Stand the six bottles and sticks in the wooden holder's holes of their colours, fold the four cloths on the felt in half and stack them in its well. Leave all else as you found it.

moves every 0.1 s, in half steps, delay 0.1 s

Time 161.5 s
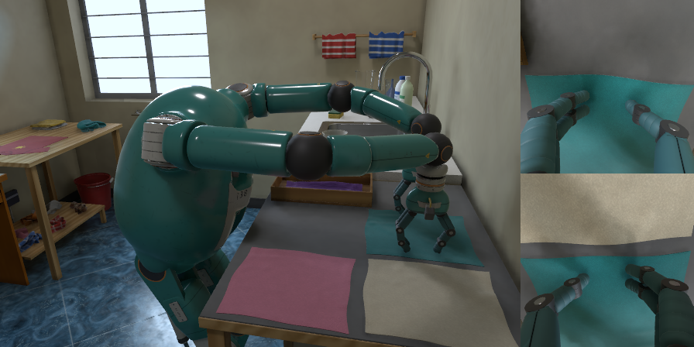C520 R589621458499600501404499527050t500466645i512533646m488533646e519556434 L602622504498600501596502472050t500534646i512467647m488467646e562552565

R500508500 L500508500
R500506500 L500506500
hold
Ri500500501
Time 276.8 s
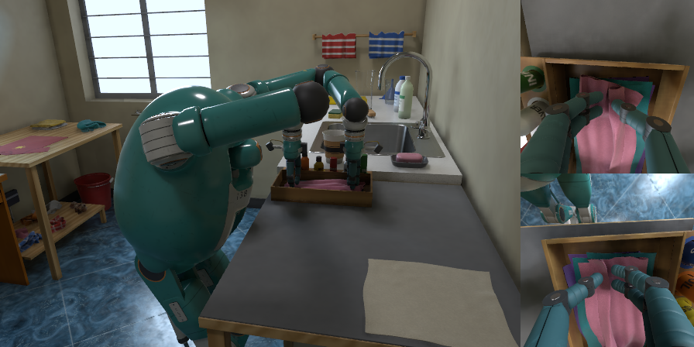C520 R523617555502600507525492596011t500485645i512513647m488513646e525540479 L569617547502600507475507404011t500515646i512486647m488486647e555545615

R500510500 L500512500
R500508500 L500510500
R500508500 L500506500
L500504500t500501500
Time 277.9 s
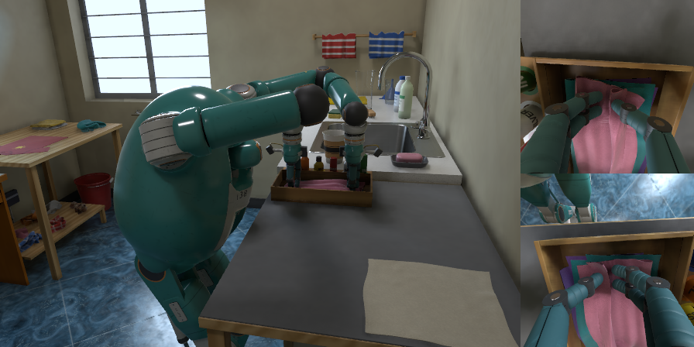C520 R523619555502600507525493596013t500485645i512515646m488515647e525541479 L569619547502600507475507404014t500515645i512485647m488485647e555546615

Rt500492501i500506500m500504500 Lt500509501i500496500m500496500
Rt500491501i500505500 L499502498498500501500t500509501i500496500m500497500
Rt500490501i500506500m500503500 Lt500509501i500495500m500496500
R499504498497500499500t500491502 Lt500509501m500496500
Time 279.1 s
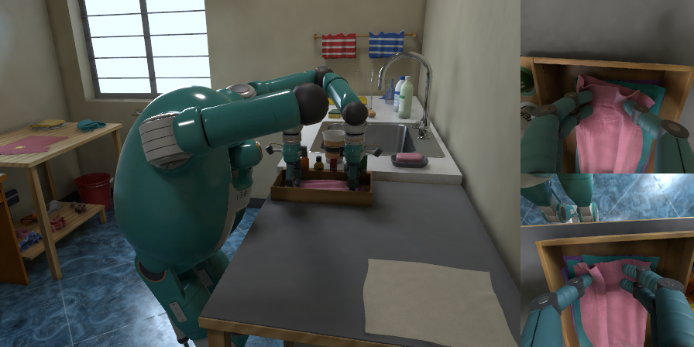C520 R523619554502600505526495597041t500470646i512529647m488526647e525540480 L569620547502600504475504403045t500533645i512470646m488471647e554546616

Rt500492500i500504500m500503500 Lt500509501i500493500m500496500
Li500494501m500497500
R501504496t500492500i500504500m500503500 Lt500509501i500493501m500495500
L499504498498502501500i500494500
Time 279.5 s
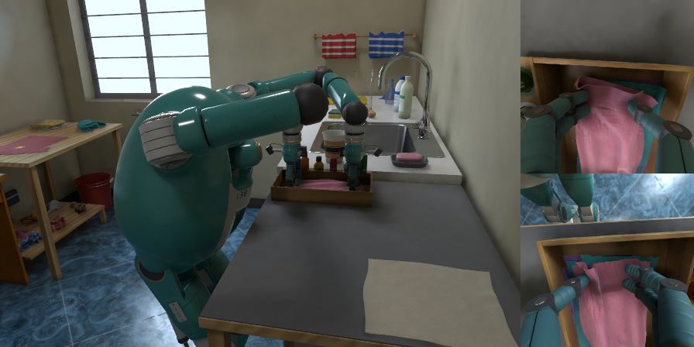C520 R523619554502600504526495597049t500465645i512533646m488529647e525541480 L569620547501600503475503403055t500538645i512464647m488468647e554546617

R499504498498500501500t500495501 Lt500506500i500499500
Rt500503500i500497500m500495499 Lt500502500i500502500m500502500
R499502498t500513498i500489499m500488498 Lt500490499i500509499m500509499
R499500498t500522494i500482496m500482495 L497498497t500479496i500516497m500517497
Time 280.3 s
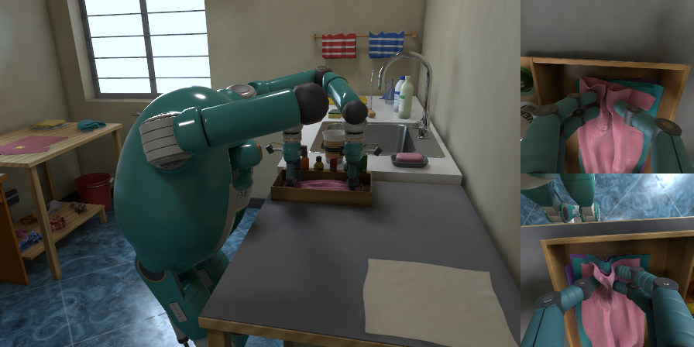C520 R523617554502600504526496597012t500485640i512516643m488513643e525539480 L568618546501600502474502403015t500515640i512481643m488485643e554545617

R498476494t500496503i500501502m500501502e496480493 L499476496t500503503i500500502m500500502
R498474494e496478493 L498474494t500503502
R499472496t500498502i500501501m500501501e497482491 L500472494t500514503i500489502m500485502
R498476494t500494502i500506501m500510502e499488490 L498476494t500519502i500483502m500479502
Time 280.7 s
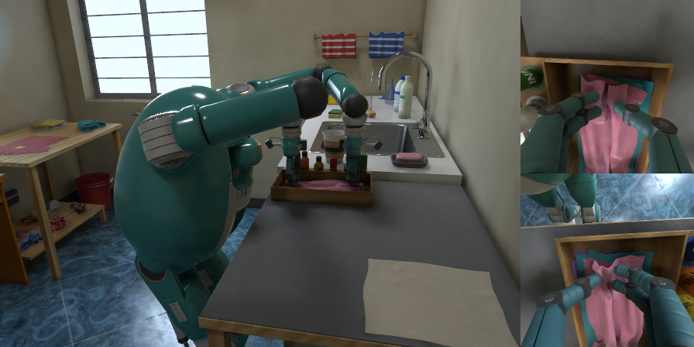C520 R522612553502600504526496597017t500481644i512517645m488514645e524536478 L568613545501600502474502403018t500518644i512481645m488485645e554543616

R500476494t500486502i500514501m500518502e498486488 L500476494
Rm500516501e499492496 L499488496i500491500
R499496498
hold
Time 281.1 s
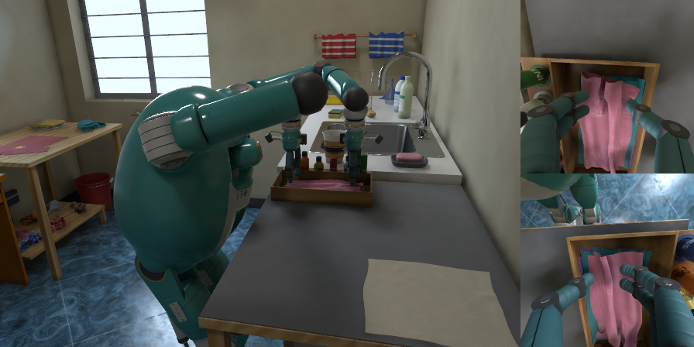C520 R522608552502600504526496597043t500469646i512529647m488529647e524534477 L568609544501600502474503403053t500536645i512465647m488465647e554541616

hold
L502504499t500496500i500504500m500505500
L502508499t500488500i500512500m500512500
L504512501t500488500i500512500m500512500
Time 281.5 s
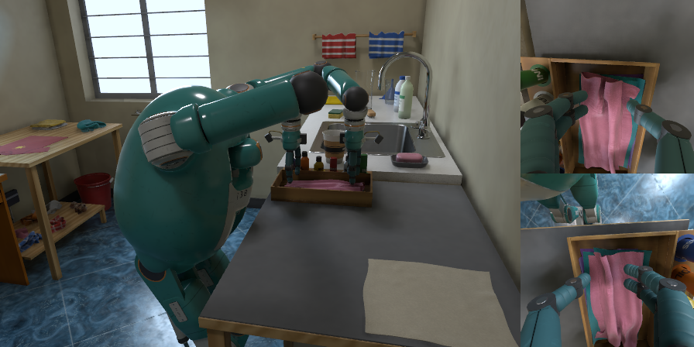C520 R522608552502600504526496597047t500467646i512531647m488531647e524533477 L568609544501600502474503403051t500534646i512466647m488467647e554542616

L504514501502500499500t500488500i500512500m500512500
L504516501t500497499i500502499m500503499
L503518501t500494498i500505499m500506498
L500518500t500499500i500501500m500501500
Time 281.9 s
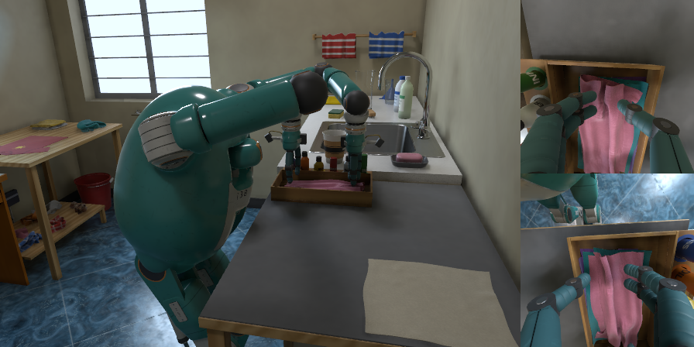C520 R522608552502600504526496597047t500467646i512531647m488531647e524533477 L569612544501600503474503403028t500523645i512477646m488478646e554543615

L500516500t500495500i500504500m500504500
L501516502t500493498i500506499m500506499
L501516502t500500501i500501500m500501500
L500512500i500500501
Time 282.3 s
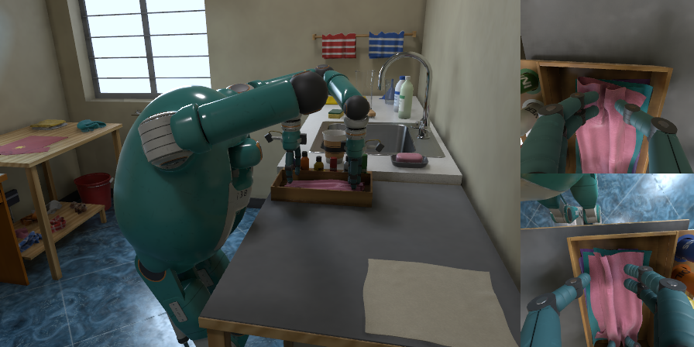C520 R522608552502600504526496597047t500467646i512531647m488531647e524534477 L569616545501600503474503403017t500517644i512482646m488483646e555545615

L499508498t500500502i500502501m500502501
L499506496t500496501i500504501
L499502496t500495500i500505500m500504500
L498500494t500494500i500505500m500505500
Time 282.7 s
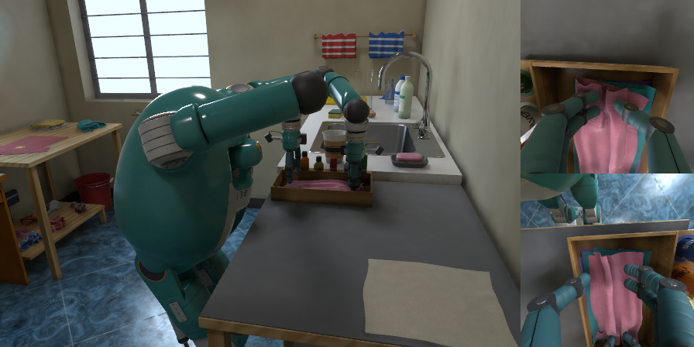C520 R522608552502600504526496597047t500467646i512531647m488531647e524534477 L569618544501600503474503403015t500516646i512484647m488484647e555546615

L498500494t500494500i500506500m500505500
L500500494t500494500i500505500m500505500
L500500494t500494500i500506500m500505500
L498500494t500494500i500506500m500505500
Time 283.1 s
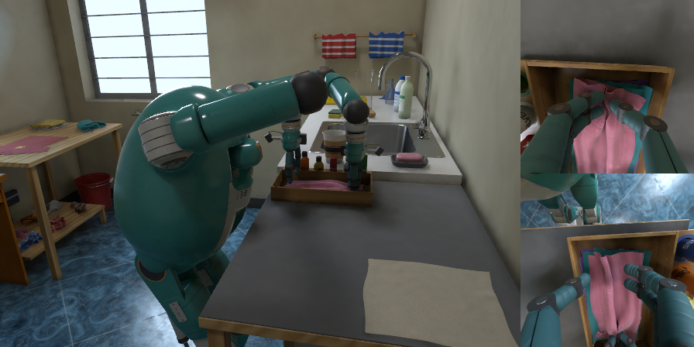C520 R522608552502600504526496597047t500467646i512531647m488531647e524534477 L568618543501600503474503404003t500510646i512490647m488489647e556546613

L498500494t500494500i500506500m500505500
Lt500494499i500506499m500506499e501490496
Li500507499m500506499
Lm500507499
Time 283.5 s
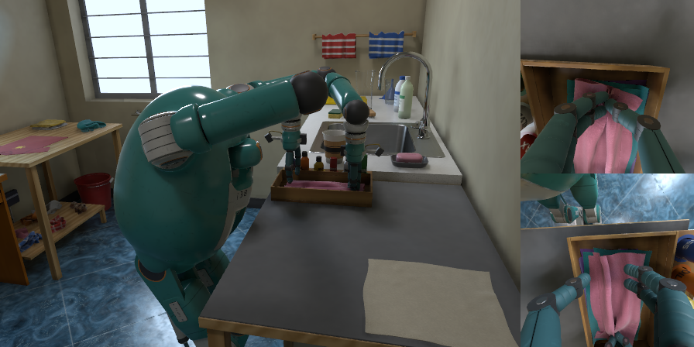C520 R522608552502600504526496597047t500467646i512531647m488531647e524533477 L568618542502600503474503403000t500505646i512494647m488493648e556545612

Lt500497499i500502499m500503499
Lt500492496i500505497m500506497
Lt500488494i500508496m500509495
Lt500486493i500509496m500511495
hold
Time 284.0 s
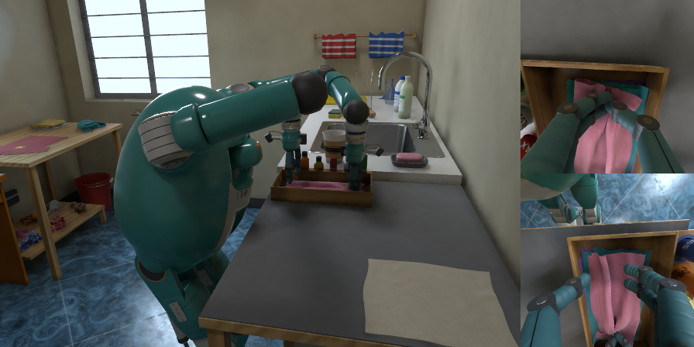C520 R522608552502600504526496597047t500467646i512531647m488531647e524534477 L568618542501600503474503403000t500502645i512498646m488494647e556545613

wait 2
L500498500t500490495
L500494500t500494497i500504498m500508497
L500490500t500507500i500494500m500498499
L500486500t500506500i500496500m500500499
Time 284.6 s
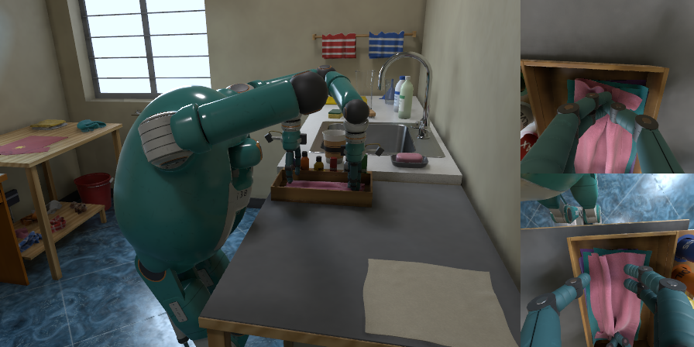C520 R522608552502600504526496597047t500467646i512531647m488531647e524534477 L568617542501600503474503403000t500502645i512498646m488494648e556544613

L500482500t500515500i500488500m500490499
L500480500t500507501i500495501m500496500
L499480498t500511500i500489500m500490500
L499480498t500504500i500495500m500496500
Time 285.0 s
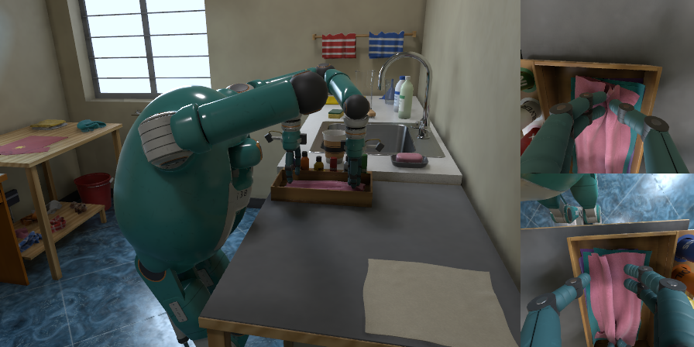C520 R522608552502600504526496597047t500467646i512531647m488531647e524534477 L568613542501600503474503404007t500513645i512489647m488489646e555542613

L500480500t500510500i500489500m500490500
L501482502t500507500
L500490500
hold
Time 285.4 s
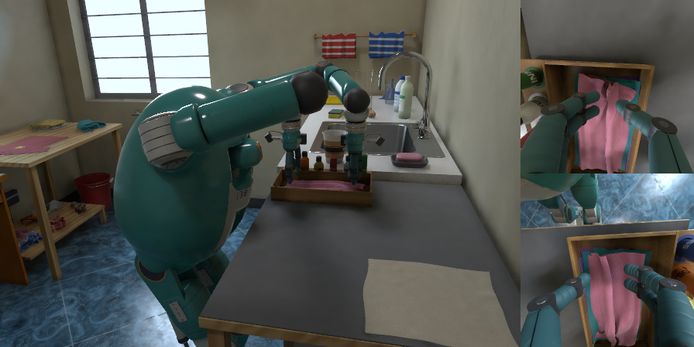C520 R522608552502600504526496597047t500467646i512531647m488531647e524533477 L568609542502600503474503403026t500523645i512479647m488479647e555541613

L500500500
hold
Lt500503500i500496500m500496500
L500502500
L502506499498500501500i500497500
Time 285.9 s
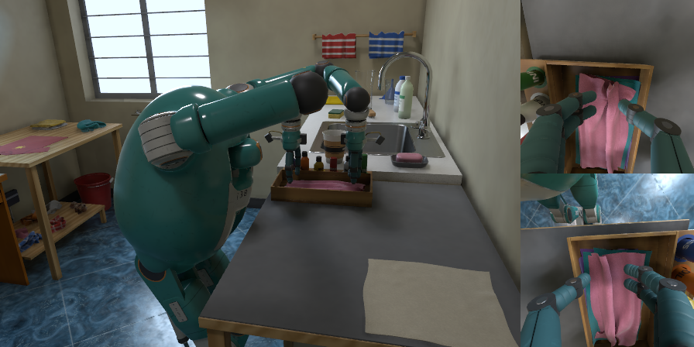C520 R522608552502600504526496597047t500467646i512531647m488531647e524534477 L568609542501600503474503403033t500526645i512475647m488475647e555541613

L503508501496500501500
L503510501496500501500
L503512501
L503512501498500501500
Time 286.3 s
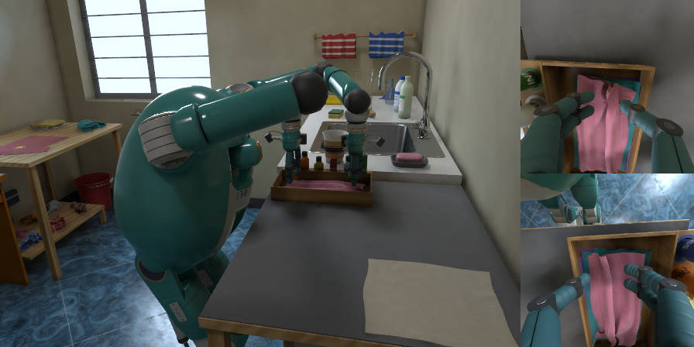C520 R522608552502600504526496597047t500467646i512531647m488531647e524534477 L569611542501600501474501403035t500527645i512474647m488474647e555542614

L501512502
L501514504
L502514506
L502514506
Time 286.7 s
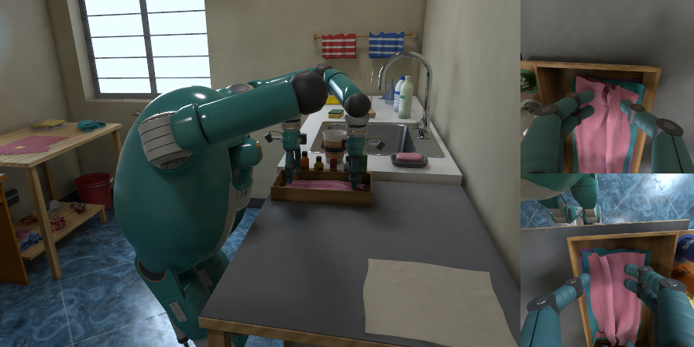C520 R522608552502600504526496597047t500467646i512531647m488531647e524534477 L569614543500600500474500403035t500527645i512474647m488474647e555544615

L501512510
L503510514
L504508511
L503508509
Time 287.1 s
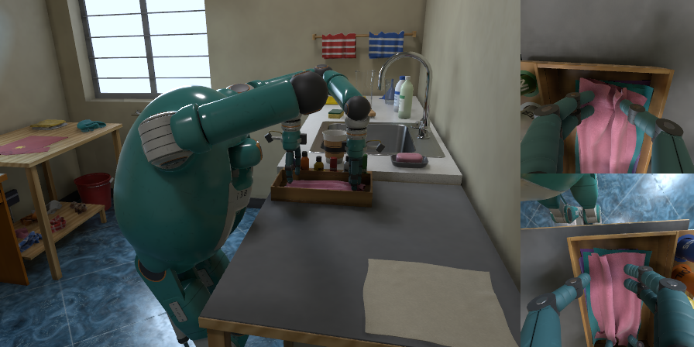C520 R522608552502600504526496597047t500467646i512531647m488531647e524534477 L570616545500600500474500403035t500527645i512474647m488474647e554545617

L503510508
L500512506
L499510504
L501510502
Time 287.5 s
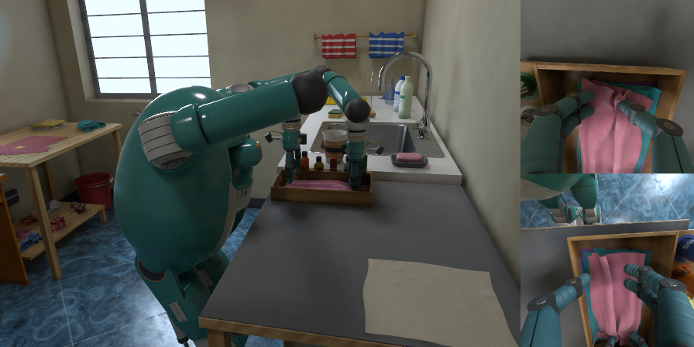C520 R522608552502600504526496597047t500467646i512531647m488531647e524534477 L570619547500600500474500403035t500527645i512474647m488474647e553545618

L500508500
L500506500
L500504500
hold
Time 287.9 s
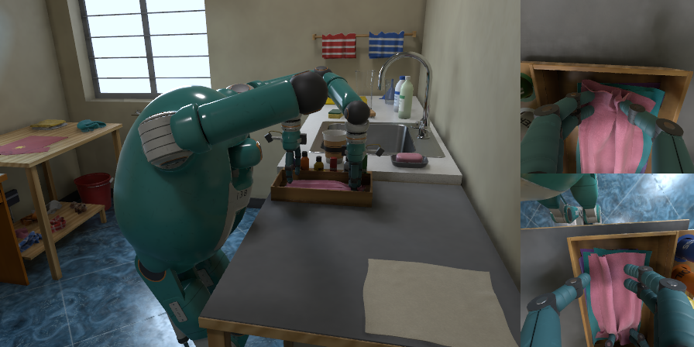C520 R522608552502600504526496597047t500467646i512531647m488531647e524533477 L570620547501600500474500403035t500527646i512474646m488474647e553546618

hold
hold
Lt500501501
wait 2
L501504502
L502504506
L503504508t500501500
L503504509
L503504509
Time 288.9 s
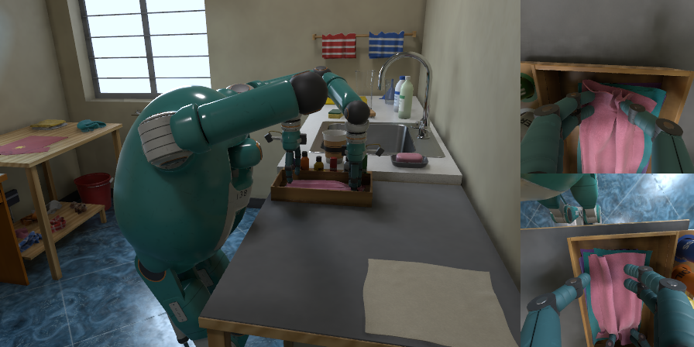C520 R522608552502600504526496597047t500467646i512531647m488531647e524534477 L570620547501600500474500403036t500528646i512475646m488474647e553546619

L503504509t500499500
L501504508i500498501
L500504506t500500499i500496501m500498500
hold
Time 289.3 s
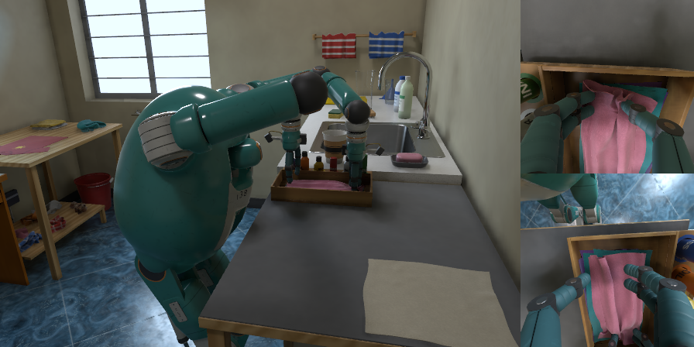C520 R522608552502600504526496597047t500467646i512531647m488531647e524534477 L571620549501600500474500403037t500528646i512474647m488474647e552546620

L500504500t500502500i500494500m500497500
L499504498t500503500i500494500
L499504498t500505501i500492500m500496500
L497504497t500505501i500493500
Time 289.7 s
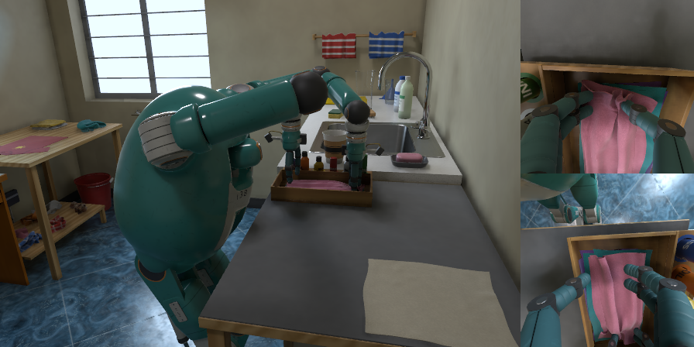C520 R522608552502600504526496597047t500467646i512531647m488531647e524534477 L570620549501600500474500403041t500529645i512471646m488472647e552546620

Lt500507501i500492500m500496500
L499502496t500507500m500496500
L498502494t500509500i500494500m500495500
L498502494t500508500i500499500
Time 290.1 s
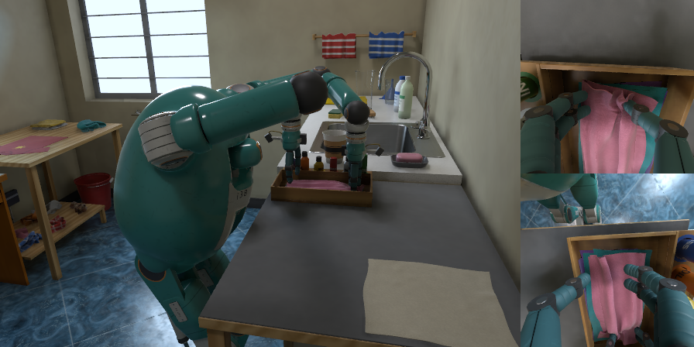C520 R522608552502600504526496597047t500467646i512531647m488531647e524534477 L570620548501600500474500403051t500534645i512463646m488468647e553546619

L496502495t500508500m500496500
L496502495m500498500
L498502494t500507501i500499500m500497500
L498502494i500499500
